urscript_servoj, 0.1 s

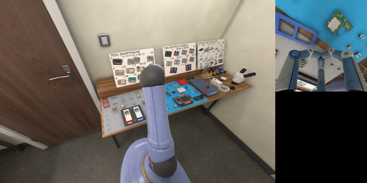R joints -1 31 -34 104 21 51 129, 470 -193 23, -1 0 -100, -99 -16 1, 5, tips 0 -11 132, 9 5 132, -9 5 132. Torso joints 382. Base. Camera 18 124 648, 68 -23 -69, -32 -95 0
servoj([-0.0177, 0.5483, -0.5885, 1.8152, 0.3741, 0.8955, 2.2435])
rq_move(246)
set_thumb([0.000, -0.011, 0.132])
set_index([0.009, 0.005, 0.132])
set_middle([-0.009, 0.005, 0.132])
set_torso([0.382])
set_base([0.000, 0.000, 0.0000])

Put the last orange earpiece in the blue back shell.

servoj([-0.0208, 0.5386, -0.5886, 1.8140, 0.3653, 0.9037, 2.2349])
rq_move(255)
set_thumb([0.000, -0.009, 0.131])
set_index([0.005, 0.003, 0.130])
set_middle([-0.007, 0.004, 0.130])
